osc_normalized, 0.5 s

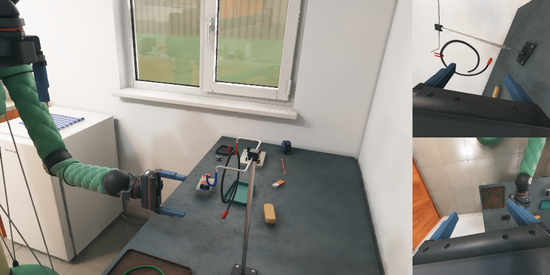R 690 -292 1349, 0 0 -100, 0 100 0, 110. L 925 -48 1027, 100 -4 -1, -1 -4 -100, 110. Camera 1166 -723 1511, -23 90 -38, 97 25 2

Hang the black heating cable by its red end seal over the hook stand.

done
